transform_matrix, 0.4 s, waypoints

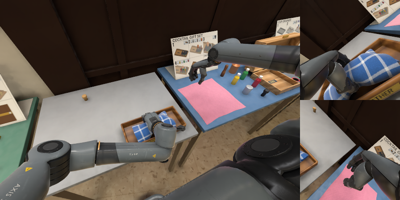R 531 -497 193, -14 1 -99, 97 18 -14, 31, tips 17 23 124, 26 70 124, 6 70 124, -15 70 121. L 450 -193 51, 24 0 -97, -97 0 -24, 54, tips 17 -8 123, 26 -78 125, 6 -78 125, -15 -78 121. Base. Camera 121 -31 647, 62 -27 -74, -41 -91 0
right matrix: -0.181 0.973 -0.144 0.531 0.983 0.184 0.007 -0.497 0.033 -0.140 -0.990 0.193; gripper: 0.031; thumb: 0.017 0.023 0.124; index: 0.026 0.070 0.124; middle: 0.006 0.070 0.124; ring: -0.015 0.070 0.121
left matrix: 0.004 -0.971 0.239 0.450 -1.000 -0.005 -0.003 -0.193 0.004 -0.239 -0.971 0.051; gripper: 0.054; thumb: 0.017 -0.008 0.123; index: 0.026 -0.078 0.125; middle: 0.006 -0.078 0.125; ring: -0.015 -0.078 0.121
base: 0.000 0.000 0.000

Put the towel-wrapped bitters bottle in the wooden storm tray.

right matrix: -0.181 0.973 -0.145 0.531 0.983 0.184 0.008 -0.498 0.034 -0.141 -0.989 0.193; thumb: 0.017 0.022 0.123; index: 0.026 0.071 0.124
left matrix: 0.000 -0.996 0.086 0.453 -1.000 0.000 -0.004 -0.193 0.004 -0.086 -0.996 0.043; gripper: 0.039; thumb: 0.020 -0.048 0.114; index: 0.024 -0.055 0.120; middle: 0.006 -0.062 0.121; ring: -0.015 -0.073 0.120
